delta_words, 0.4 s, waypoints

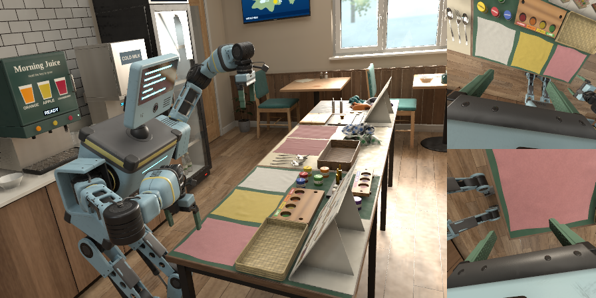R -224 671 1132, 6 100 5, 90 -4 -43, 110. L 67 315 1477, 0 100 0, -41 0 -91, 110. Base. Camera 769, -4 33 94, 99 12 0

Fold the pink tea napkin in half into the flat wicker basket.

R left 17 down 4 near 8 tipnear 3 cw 1 tipleft 4 L right 0
